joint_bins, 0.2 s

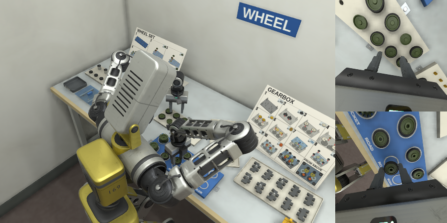R joints 119 14 -113 129 -76 61 13, 260 -24 64, 0 0 -100, 100 5 0, 39. L joints 113 46 -123 99 104 -73 91, 460 237 63, 0 0 -100, -71 71 0, 49. Torso joints 321. Base. Camera -215 -588 1045, 44 59 -68, 80 -60 0

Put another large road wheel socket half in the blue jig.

127 127 127 128 126 127 129 0 128 128 128 128 128 128 128 115 128 128 128 128
